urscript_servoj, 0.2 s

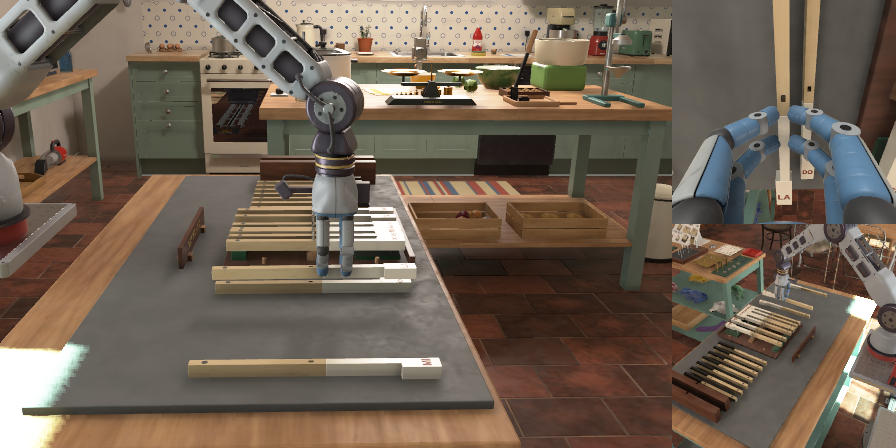R joints 14 45 86 0 49 -104, 902 -156 892, 0 0 -100, 0 100 0, 7, tips 18 -11 146, 18 11 146, -18 11 146, -18 -12 146. Torso joints 409. Base. Camera 866 -1159 1286, 4 95 -31, 100 -4 1
servoj([0.2452, 0.7883, 1.4962, -0.0031, 0.8582, -1.8158])
rq_move(241)
set_thumb([0.018, -0.011, 0.146])
set_index([0.018, 0.011, 0.146])
set_middle([-0.018, 0.011, 0.146])
set_ring([-0.018, -0.012, 0.146])
set_torso([0.409])
set_base([0.000, 0.000, 0.0000])

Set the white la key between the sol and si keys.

servoj([0.2072, 0.7407, 1.5036, -0.0032, 0.9003, -1.7780])
rq_move(255)
set_thumb([0.018, 0.003, 0.139])
set_index([0.018, -0.009, 0.135])
set_middle([-0.018, -0.010, 0.136])
set_ring([-0.018, 0.010, 0.136])
set_base([0.000, 0.000, -0.0002])
